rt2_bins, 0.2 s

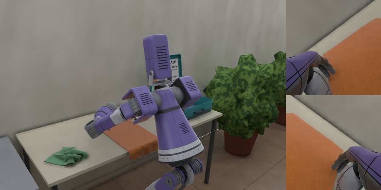R 538 -127 44, 2 0 -100, 100 0 2, 64, tips 15 7 124, 20 86 126, 4 86 125, -12 87 121. L 543 118 43, 1 0 -100, -100 1 -1, 65, tips 15 -7 125, 21 -86 125, 4 -87 125, -13 -87 122. Base. Camera -963 1001 922, 73 -60 -33, -63 -78 3

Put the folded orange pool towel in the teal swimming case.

0 127 128 118 128 128 128 85 128 128 128 128 128 128 128 128 128 128 128 128 127 129 118 128 128 128 83 128 128 128 128 128 128 128 128 128 128 128 128 128 128 128
